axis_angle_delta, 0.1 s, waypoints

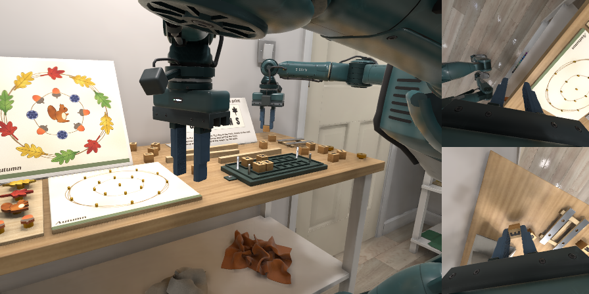R 520 -430 51, -1 1 -100, -99 -14 1, 23. L 404 243 92, 1 1 -100, 99 -15 1, 32. Base. Camera 166 587 234, 46 -85 -25, -88 -48 2

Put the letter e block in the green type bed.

right position: -1.0 2.3 1.3; rotation: 0.00 0.00 1.00 8.9; gripper: 0.0
left position: 0.0 0.0 0.0; rotation: -0.51 0.02 -0.86 0.5
base: -0.1 0.0 0.0
